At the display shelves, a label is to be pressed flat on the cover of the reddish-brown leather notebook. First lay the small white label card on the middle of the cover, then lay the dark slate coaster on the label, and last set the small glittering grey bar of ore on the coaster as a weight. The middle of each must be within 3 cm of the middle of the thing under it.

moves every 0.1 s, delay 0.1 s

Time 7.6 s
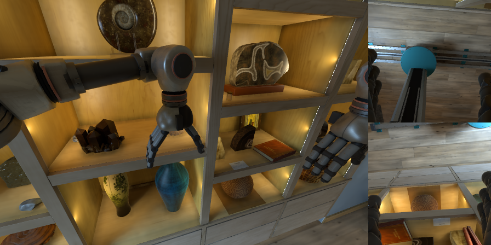C526 R604570331500600500404500472126t500425645i523574647m500574647r477574647e650525262 L497567338500600500596500528126t500576645i523426647m500426647r477426647e425521298

hold
Ri500503499r500503499
Ri500511495r500511495
Ri500517491r500517491
Ri500521487r500521487
Ri500516489r500516489
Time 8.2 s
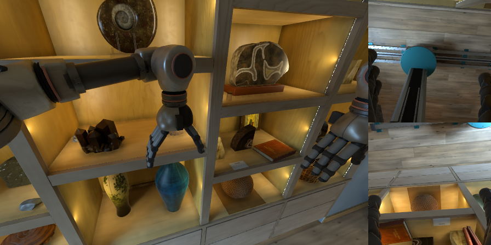C526 R604570331500600500404500472126t500425645i523586641m500574647r477586641e650525262 L497567338500600500596500528126t500576645i523426647m500426647r477426647e425521298

Ri500511492r500511492
Ri500507495r500507495
Ri500505496r500505496
Rt500501500
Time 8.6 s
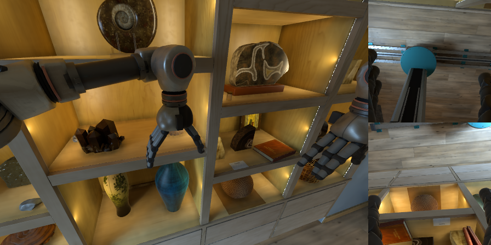C526 R604570331500600500404500472126t500424645i523602630m500574647r477602630e650525262 L497567338500600500596500528126t500576645i523426647m500426647r477426647e425521298

R500505502500497502500t500506500m500494500 L493505495
R500512506501492505500t500512500m500489500 L482513488
R500518510502489507500t500511500m500489500 L472520483501501499500
R499522513502486508500t500510499m500490499 L466524479501501498500
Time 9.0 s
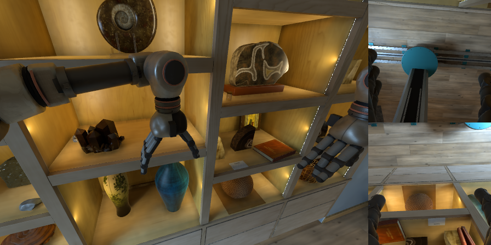C526 R604574332495600501407495464115t500433646i523600632m500565647r477600632e651528263 L491571334500600501596500528126t500576645i523426647m500426647r477426647e419522297

R499525514503485508500t500507499m500489499 L463526476501500499500
R498525516504485509500t500506500m500489500 L462526476501500499500
R497525517504484509500t500506500m500488500 L463526476
R496525518504484508500t500507500m500487496 L463526477500500499500
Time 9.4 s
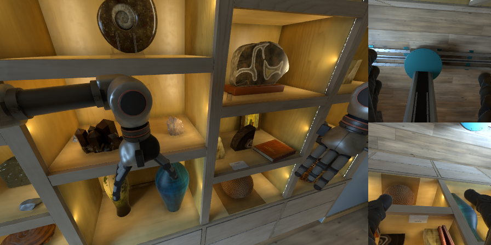C526 R603584339480598502419485443093t500441645i523600632m500552647r477600632e654538265 L475582324503600503596496528126t500576645i523426647m500426647r477426647e399528292

R496525520504485507500t500508500m500488493 L463526477500500499500e460513478
R494525522504485507500t500509500m500488487 L462526477500500499500e461512475
R493525523504484507500t500509499m500495493 L463526477501500499500
R492525525505484507500t500509496m500496493 L463526477
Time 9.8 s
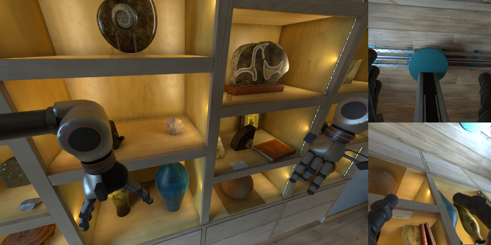C526 R600596348468595501438480424068t500449645i523600632m500535637r477600632e655547272 L459594313505600505596494527126t500576645i523426647m500426647r477426647e381534282

R491526527506485507500t500509492 L463526477500500499500
R489526528506485506500t500509489 L463526477500500499500
R488525529505484506500t500506492 L463526477500499499500
R487525532505484506500t500504494 L463526477501499499500
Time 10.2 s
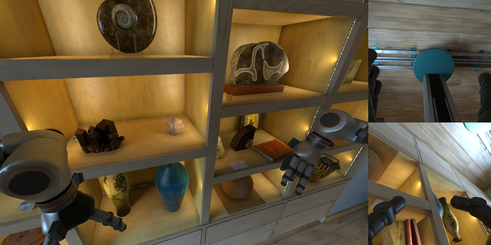C526 R596607360458591499460481410054t500461637i523600632m500533632r477600632e653559283 L442606302507600506596492528126t500576645i523426647m500426647r477426647e364543267

R485525534506484505500t500502496 L468523480e476516461
R484525535506484505500t500502499m500499500 L476517485500499500500e483511469
R483524538506484505500t500503503i500501499m500492498r500501499 L486510492e490506481
R481522540506484504500t500499502i500503497m500500499r500503497 L494504497e497502493
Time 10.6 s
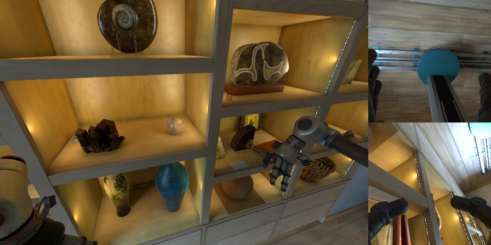C526 R589618376450587495486486402050t500465632i523600632m500532632r477600632e645576299 L430615295508599508595490529126t500576645i523426647m500426647r477426647e354551250

R480522539506485503500t500500498i500504496m500502500r500504496 Le499500499
R480523537505486503500i500504496r500504496
R483517532505487502500i500503498r500503498
R485508527505489501500
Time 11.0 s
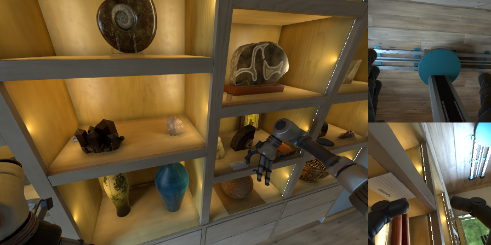C526 R579628392447584488511493401049t500465631i523600632m500532632r477600632e629588316 L429615294508599507595491529126t500576645i523426647m500426647r477426647e353551248

R488500522504492500500i500503497r500503497
R491497518503493499500
R493499514503494499500i500501499r500501499
R494503511502496500500
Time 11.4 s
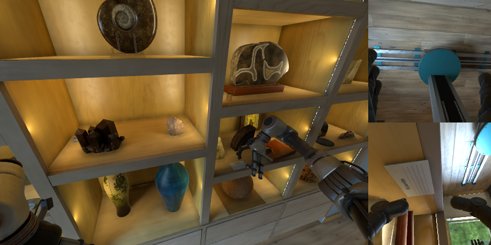C526 R574628401448584486524498403050t500465630i523602629m500533632r477602629e616587327 L429615294508599507595491529126t500576645i523426647m500426647r477426647e353551248

R497503507501498500500
hold
hold
hold
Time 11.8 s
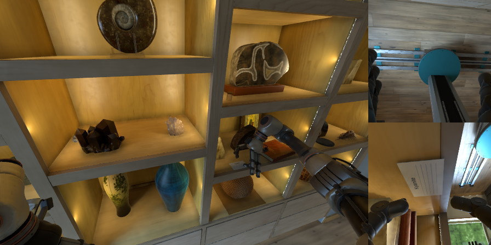C526 R573630403448584485527500404050t500465630i523603629m500533632r477603629e612587330 L429615294508599507595491529126t500576645i523426647m500426647r477426647e353551248

R500500500
R500501501
R500503501
R501504502
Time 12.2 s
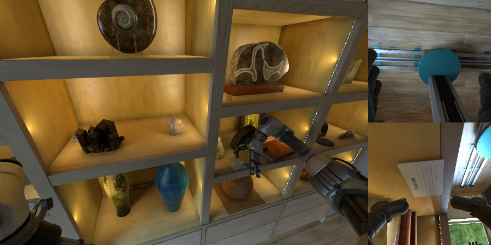C526 R573630404448584485527500404050t500465630i523603629m500533632r477603629e612587330 L429615294508599507595491529126t500576645i523426647m500426647r477426647e353551248

R501505502
R500505502
R500506502
R501505502
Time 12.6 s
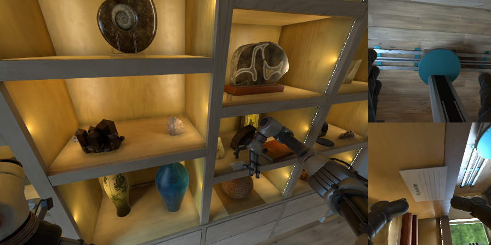C526 R573632404448584485527500404050t500465630i523603629m500533632r477603629e611587330 L429615294508599507595491529126t500576645i523426647m500426647r477426647e353551248

R500505502
R500506501
R500506500
R500505500
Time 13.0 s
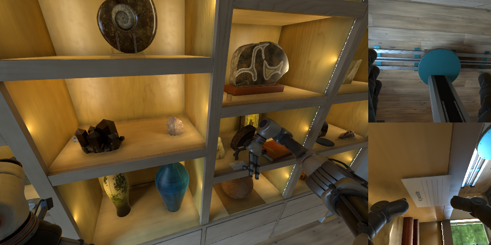C526 R574635405448584485527500404050t500465630i523603629m500533632r477603629e610588331 L429615294508599507595491529126t500576645i523426647m500426647r477426647e353551248

R500505500
R500504500
hold
R500500500
hold
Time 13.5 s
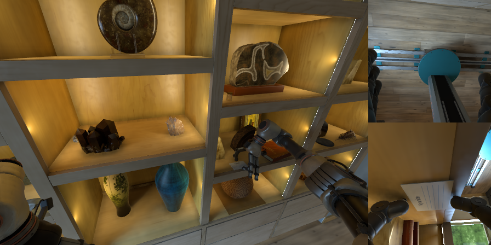C526 R573636405448584486527500404050t500465630i523603629m500533632r477603629e609588331 L429615294508599507595491529126t500576645i523426647m500426647r477426647e353551248

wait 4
Rt500505499m500495499
R501500499
hold
R500500500m500495499
Rt500504499m500498499
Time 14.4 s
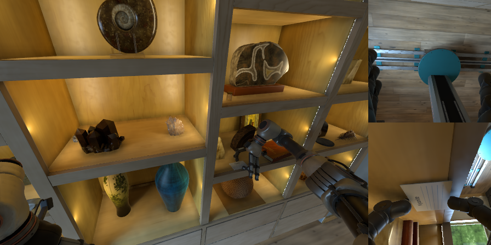C526 R574636405448584485527500404042t500469630i523603629m500529631r477603629e610588331 L429615294508599507595491529126t500576645i523426647m500426647r477426647e353551248

Rt500506499i500496503m500494498r500496503
Rt500506498i500494505r500494505
R500501500i500494505m500493497r500494505
Ri500494505r500494505
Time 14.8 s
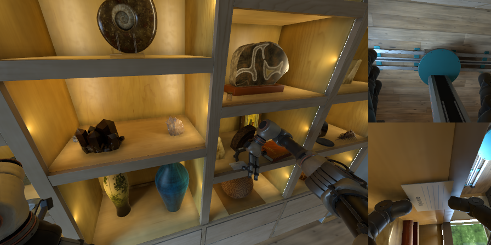C526 R574636405448584485527500404042t500470630i523598632m500530631r477598632e609588331 L429615294508599507595491529126t500576645i523426647m500426647r477426647e353551248

Ri500494505r500494505
Ri500493505m500493498r500493505
Ri500493504r500493504
hold
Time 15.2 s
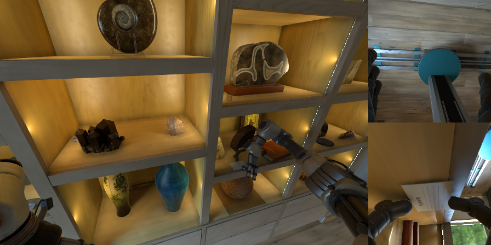C526 R574636405448584485527500404042t500470629i523591638m500530631r477591638e609588331 L429615294508599507595491529126t500576645i523426647m500426647r477426647e353551248

Ri500495503r500495503
Ri500495503r500494503
hold
hold
R502496501500502500500
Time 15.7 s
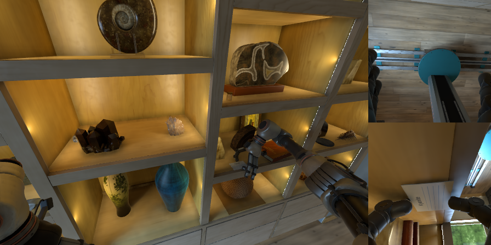C526 R574636405448584485527500404042t500470629i523584642m500530631r477583642e609588331 L429615294508599507595491529126t500576645i523426647m500426647r477426647e353551248

R505492501500504499500
R507491501500505499500
R509493502500506499500
R510495503500508499500
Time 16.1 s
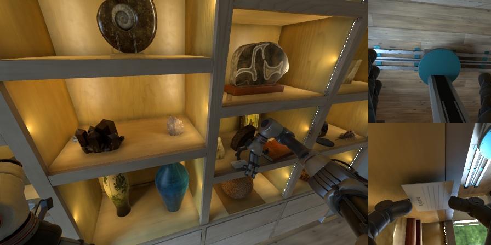C526 R575633405449585488522499402042t500470629i523583643m500530631r477582643e612587330 L429615294508599507595491529126t500576645i523426647m500426647r477426647e353551248

R512495503500509499500
R514496503500510500500
R516497503500512500500
R518497504500514500500
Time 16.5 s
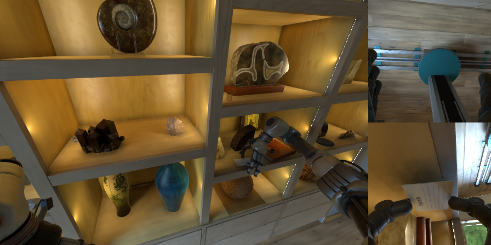C526 R581631407449586495508499400042t500470629i523583643m500530631r477582643e616587327 L429615294508599507595490529126t500576645i523426647m500426647r477426647e353551248

R520497504500515500500
R522498504500517500500
R524497505500518500500
R525496505499518500500
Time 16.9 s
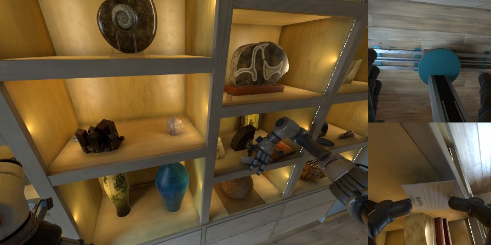C526 R590630409449586507485499401042t500470629i523583643m500530631r477582643e622586322 L429615294508599507595490529126t500576645i523426647m500426647r477426647e353551248

R525494505499518500500
R525493506500518501500
R524492507500518501500
R524491509499518501500
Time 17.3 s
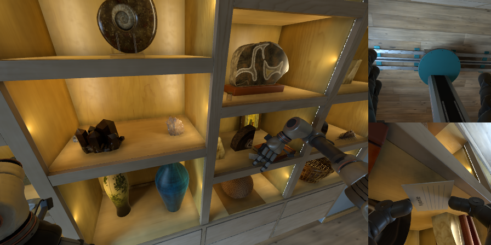C526 R601628412452586520458498409042t500470629i523583643m500530631r477582643e628585318 L429615294508599507595490529126t500576645i523426647m500426647r477426647e353551248

R525491510499518502500
R525494510500518502500
R526497509501518502500
R526499510501518502500
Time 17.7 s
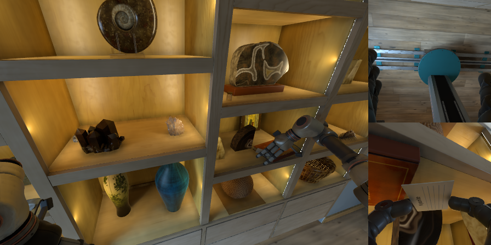C526 R612624416457585532435495424042t500470629i523583643m500530631r477582643e631583316 L429615294508599507595490529126t500576645i523426647m500426647r477426647e353551248

R524500511500518503500
R520500511500517503500
R516500512499516502500
R514500512499514502500
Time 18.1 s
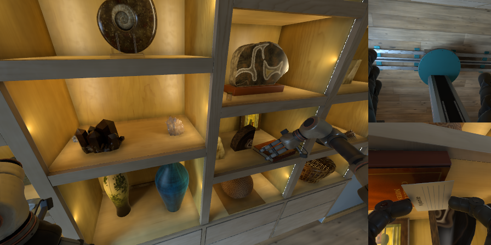C526 R622624421463583543417492445042t500470629i523583643m500530631r477582643e632582315 L429615294508599507595491529126t500576645i523426647m500426647r477426647e353551248

R511500512499512502500
R510500511499511501500
R508500510499510501500
R508500509499510501500
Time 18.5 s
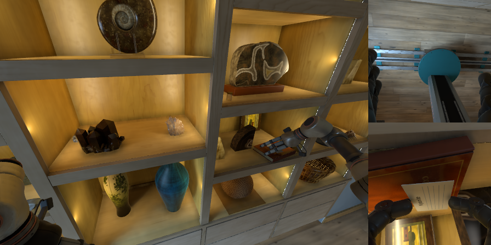C526 R628624427470583547408488462042t500470629i523583643m500530631r477582643e629581318 L429615294508599507595491529126t500576645i523426647m500426647r477426647e353551248

R507500509499509501500
R505501508499507501500
R505502507499507501500
R505502507499507501500
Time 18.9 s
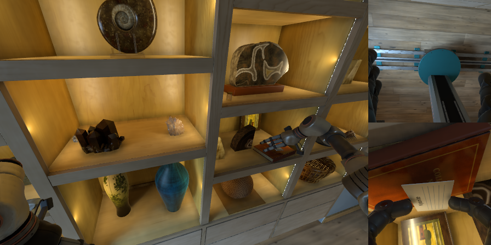C526 R631624431474583550404485475042t500470629i523583643m500530631r477582643e626580322 L429615294508599507595491529126t500576645i523426647m500426647r477426647e353551248

R504503507499506501500
R504503506500505501500
R503504505500505500500
R502505505499504500500
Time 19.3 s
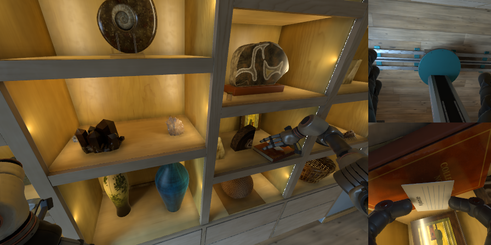C526 R633625434477583551403483484042t500470629i523583643m500530631r477582643e622579325 L429615294508599507595491529126t500576645i523426647m500426647r477426647e353551248

R503506504499503500500
R502507503500502500500
R501506502
R500503500500501500500
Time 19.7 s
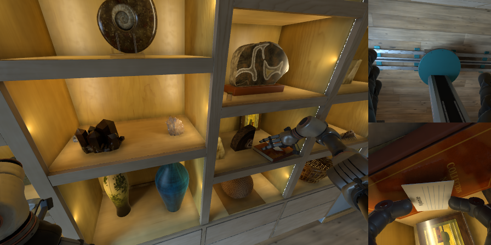C526 R634628436480583551402483489042t500470629i523583643m500530631r477582643e619578327 L429615294508599507595491529126t500576645i523426647m500426647r477426647e353551248

R500501500
hold
hold
Rt500504499m500494498
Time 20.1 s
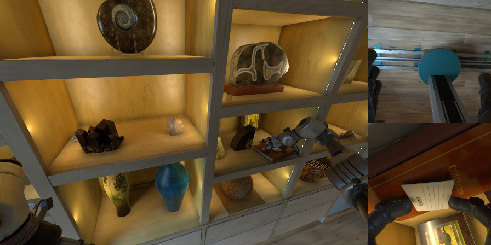C526 R634629436480583551402483490042t500470629i523583643m500530631r477582643e619579327 L429615294508599507595491529126t500576645i523426647m500426647r477426647e353551248

Rt500501500m500498500
Rt500499500m500501500
Rt500498500m500502500
Rt500497500m500503500
Rt500497500m500503502
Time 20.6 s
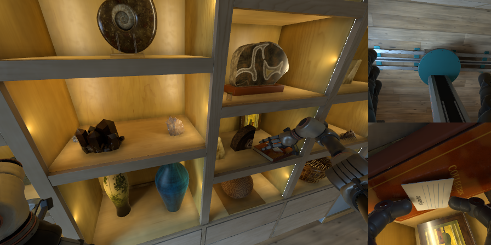C526 R634629436480583551402483490043t500469629i523583643m500531631r477582643e619579327 L429615294508599507595491529126t500576645i523426647m500426647r477426647e353551248

Rt500495502m500504503
hold
hold
hold
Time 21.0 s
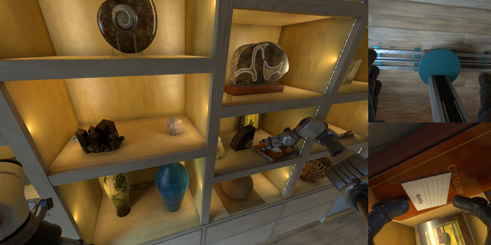C526 R634629436480583552402483490052t500466631i523583643m500535634r477582643e619579327 L429615294508599508595490529126t500576645i523426647m500426647r477426647e353551249

Rt500497501
hold
Rt500497501
R501501499t500497502
R502496496
R503490492500499501500
R504485487i500506496r500507496
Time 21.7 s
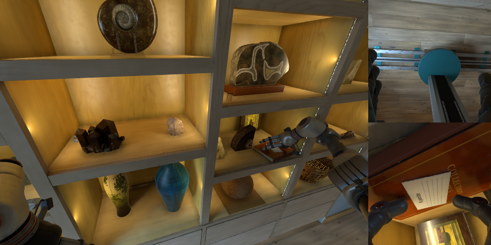C526 R635628435481584551402483490054t500464632i523583643m500535634r477582643e621579326 L429615294508599507595490529126t500576645i523426647m500426647r477426647e353551248

R506482481501498501500t500501500i500513492m500499500r500512493
R507479473502497501500i500515490r500513492
R509476466502497502500i500511492r500511493
R510474460501496502500i500508494r500509494
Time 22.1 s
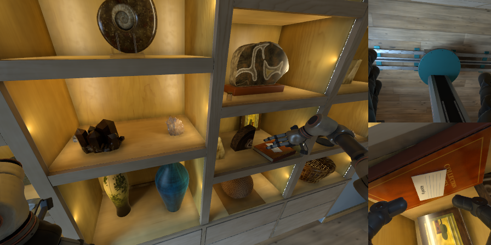C526 R637620427478583552402483487054t500463633i523594636m500535634r477592637e632579315 L429615294508599507595490529126t500576645i523426647m500426647r477426647e353551248

R510474456500495502500i500505496r500507495
R509475455500496501500
R508475455499496500500i500501499r500502498
R506474455497496500500
